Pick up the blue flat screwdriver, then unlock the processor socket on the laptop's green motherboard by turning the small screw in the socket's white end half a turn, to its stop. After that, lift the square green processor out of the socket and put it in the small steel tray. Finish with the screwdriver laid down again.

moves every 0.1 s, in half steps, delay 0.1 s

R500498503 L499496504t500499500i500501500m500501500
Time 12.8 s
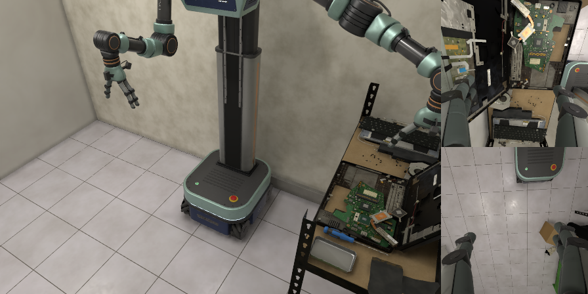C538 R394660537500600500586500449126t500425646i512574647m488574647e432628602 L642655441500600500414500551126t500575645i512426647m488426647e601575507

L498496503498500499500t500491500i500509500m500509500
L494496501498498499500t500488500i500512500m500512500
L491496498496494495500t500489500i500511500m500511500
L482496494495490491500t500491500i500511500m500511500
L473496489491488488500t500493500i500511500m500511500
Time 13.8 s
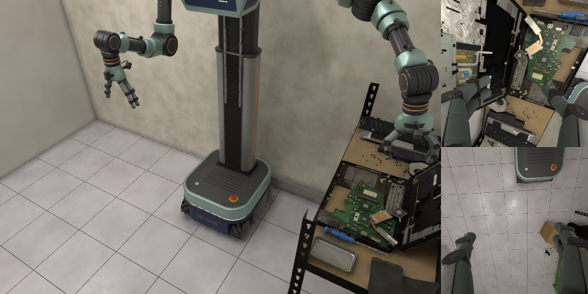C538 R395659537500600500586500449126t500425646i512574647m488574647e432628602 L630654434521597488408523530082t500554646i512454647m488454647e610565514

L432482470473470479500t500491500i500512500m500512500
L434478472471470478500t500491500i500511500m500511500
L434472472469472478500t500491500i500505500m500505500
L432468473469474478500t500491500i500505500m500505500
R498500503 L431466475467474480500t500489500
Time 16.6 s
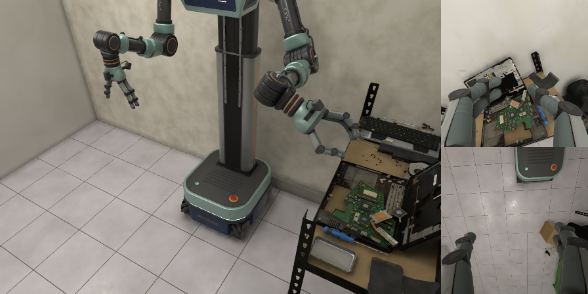C538 R394660537500600500586500449126t500425646i512574647m488574647e432628602 L574626414578542454438546437044t500531645i512470646m488470646e563613512

R499528502e498532496 L499528502e498532499
R500536500e498538499 L499534502e498538499
R499546502e500542500 L500544503e499544502
R500552503e502544501 L500550503e496546502
R500550503e502544501 L500550503e496546502
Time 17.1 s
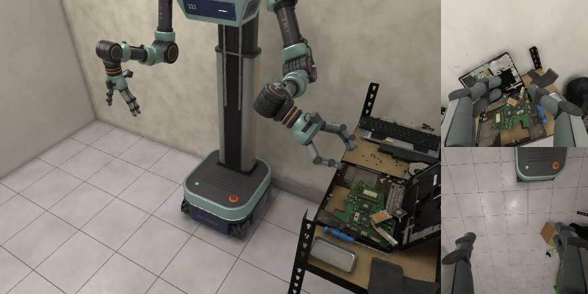C538 R394670537500600500586500449126t500425646i512574647m488574647e432636602 L574636414578542454438546437044t500531645i512470646m488470646e563622512

R500544503e500542500 L500542503e497544500
R500540503e498542499 L500538503e498542499
R500542503e498542499 L499538502e498544499
R499542502e498542499 L499540502e498544499
R499540502e498542499 L499540502e498544499
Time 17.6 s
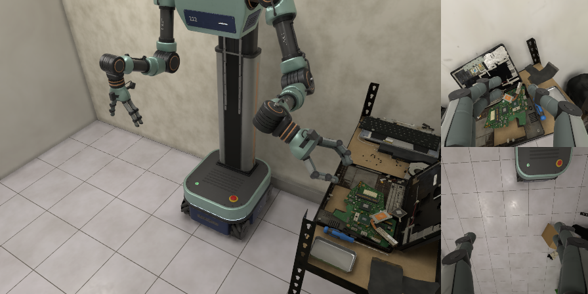C538 R394682537500600500586500449126t500425646i512574647m488574647e432648602 L574648414578542454438546437044t500531645i512470646m488470646e563634512

R499540502e498542499 L500540503e500544500
R502538501e500542497 L500536503e500542500
R500540503e500542497 L500540503e500544500
R500542503e498544499 L500542503e497544500
R499544502e498542499 L499542502e497544500
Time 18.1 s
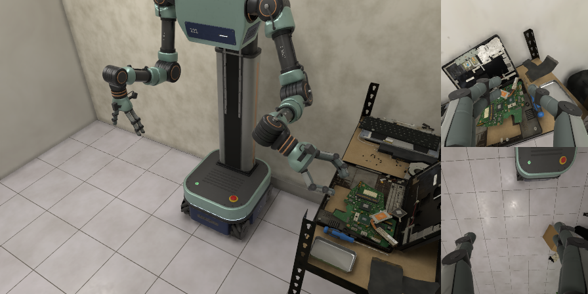C538 R394694537500600500586500449126t500425646i512574647m488574647e432659602 L574660414578542454438546437044t500531645i512470646m488470646e563645512

R499540502e498542499 L499538502e498542499
R500538503e498542499 L499536502e498542499
R500540503e498542499 L500538503e500542500
R502542501e500542500 L500540503e500542500
R500542500e498542499 L500542503e499542502
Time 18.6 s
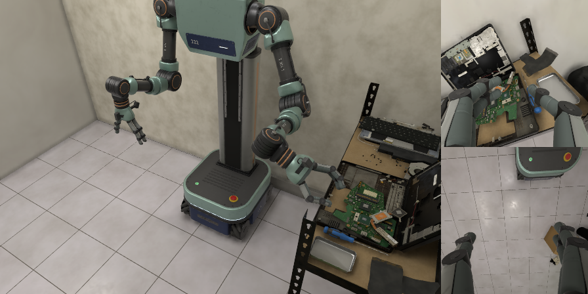C538 R394705537500600500586500449126t500425646i512574647m488574647e432671602 L574671414578542454438546437044t500531645i512470646m488470646e563656512

R499542502e498542499 L500540503e498544499
R499538502e498542499 L499538502e498542499
R500540503e500542500 L499538502e498542499
R502538501e500542497 L500538503e500542500
R502532501e498542496 L500530503e501540498
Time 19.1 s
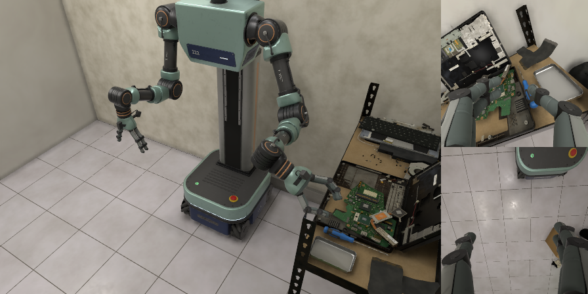C538 R394716537500600500586500449126t500425646i512574647m488574647e432682602 L574682414578542454438546437044t500531645i512470646m488470646e563668512

R499520502e496534495 L500520503e502532497
R499512502e497518498 L499508502e500518497
hold
hold
R500500503
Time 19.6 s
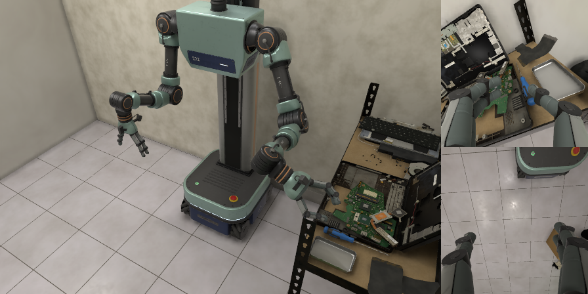C538 R394720537500600500586500449126t500425646i512574647m488574647e432689602 L574686414578542454438546437044t500531645i512470646m488470646e563674512

hold
hold
L517510498
L536522492
L553532490
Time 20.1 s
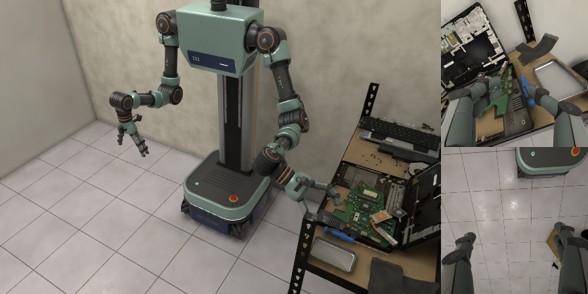C538 R394720537500600500586500449126t500425646i512574647m488574647e432689602 L576688413578542454438546436044t500531645i512470646m488470646e564674512

L557536488499500502500
L542532492
L522526497
L507518500
L502512501
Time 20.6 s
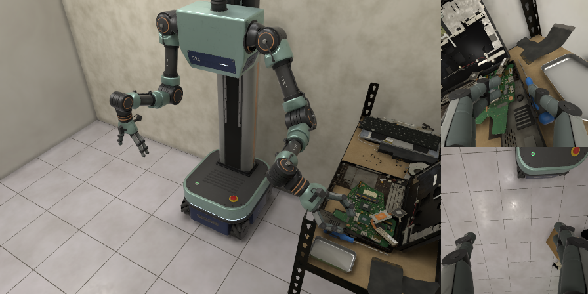C538 R394720537500600500586500449126t500425646i512574647m488574647e432689602 L587696411578542454438545436044t500531645i512470646m488470646e570672512

L499506502
hold
hold
L491504508
L482502514t500503501
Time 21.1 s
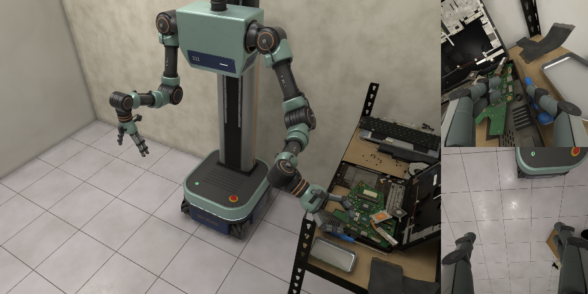C538 R394720537500600500586500449126t500425646i512574647m488574647e432689602 L586697411578542453437544436042t500529645i512470646m488470646e570672512

L467502520t500504501
L456502524
L450502529t500505501
L450502529
L460504525
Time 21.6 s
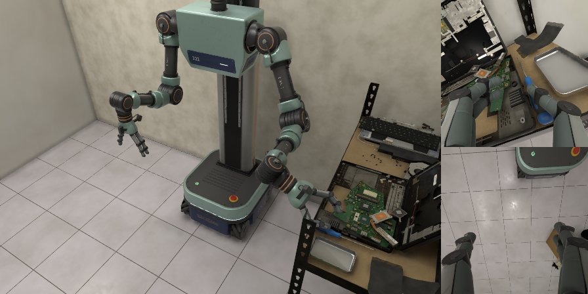C538 R394720537500600500586500449126t500425646i512574647m488574647e432689602 L577697416578542453437544436042t500530645i512470646m488470646e565676515

L471502518t500505501
L483496512
L492490507
L499482502
L498476503500500497500t500501500
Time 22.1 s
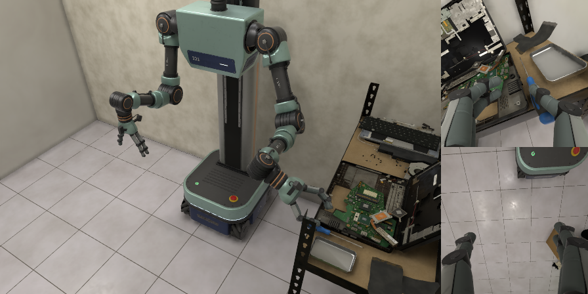C538 R394720537500600500586500449126t500425646i512574647m488574647e432689602 L571696419578543454437545436046t500534646i512470646m488470646e561678517

L480484510495500491500t500498499
L461496515489500484500t500497499
L443504519486500476500
L435510518484500472500
L443528512482500471500t500499500
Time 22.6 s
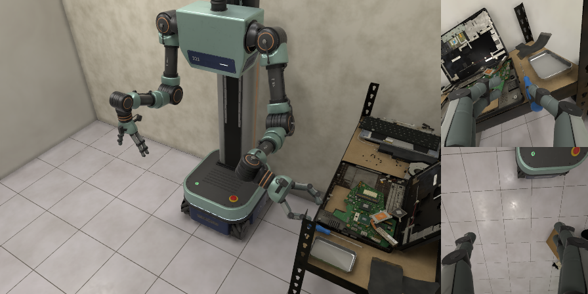C538 R394720537500600500586500449126t500425646i512574647m488574647e432689602 L563694421582528451444548433044t500532645i512470646m488470646e553681520

L456546504480500470500
L470552497484500472500
L478546496487502477500
L490526497493502487500
hold
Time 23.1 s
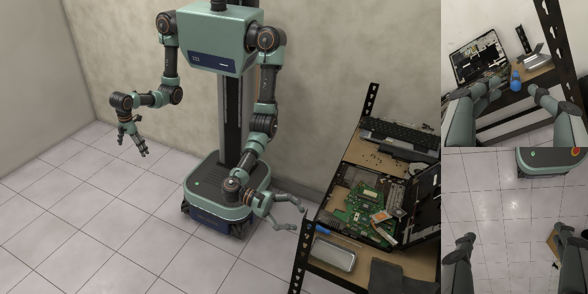C538 R394720537500600500586500449126t500425646i512574647m488574647e432689602 L553705421586501449455550426044t500531645i512470646m488470646e536682521

hold
hold
hold
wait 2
L507498498
L516500492498502499500
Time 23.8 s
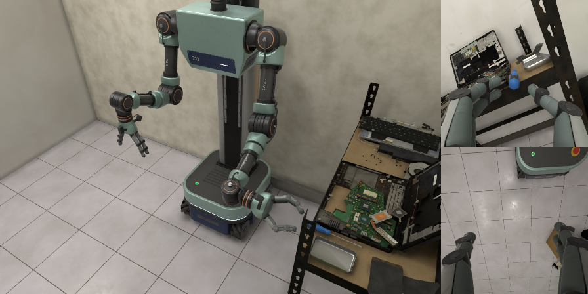C538 R394720537500600500586500449126t500425646i512574647m488574647e432689602 L553705421586500448455550426044t500531645i512470646m488470646e535682520

L521500489
L523500487500502500500
L520500487
L519500489500502500500
L511500496
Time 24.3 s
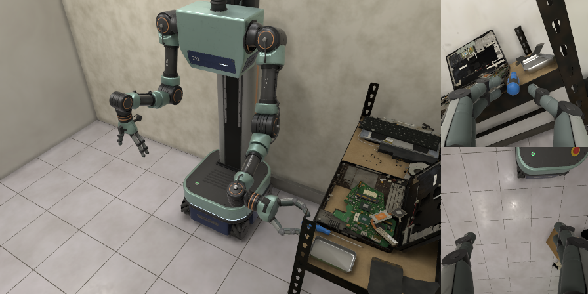C538 R394720537500600500586500449126t500425646i512574647m488574647e432689602 L558706418585500447455550426044t500531645i512470646m488470646e538681518

L504498501
hold
Lt500496500i500504500m500504500
Lt500495500
Lt500495500i500504500m500504500
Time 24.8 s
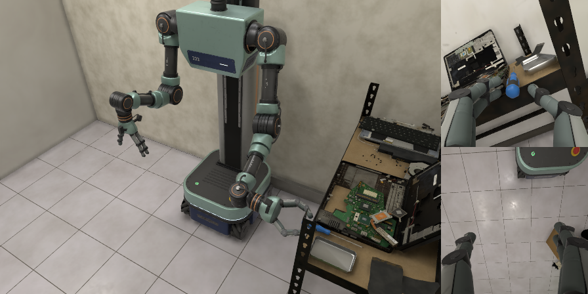C538 R394720537500600500586500449126t500425646i512574647m488574647e432689602 L559706417585500447454550427043t500531645i512471646m488471646e539681518

Lt500495500i500504500m500504500
Lt500495500i500504500m500504500
Lt500495500i500504500m500504500
Lt500495500i500504500m500504500
Lt500495500i500504500m500504500
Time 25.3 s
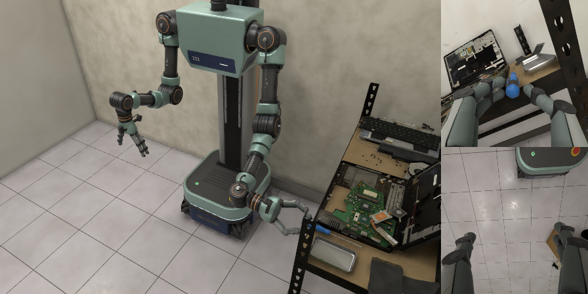C538 R394720537500600500586500449126t500425646i512574647m488574647e432689602 L559706417585500447454550427029t500523645i512477646m488477646e539681518

Lt500495500i500504500m500504500
Lt500495500i500504500m500504500
Lt500495500i500504500m500504500
Lt500495500i500504500m500504500
Lt500495500i500504500m500504500
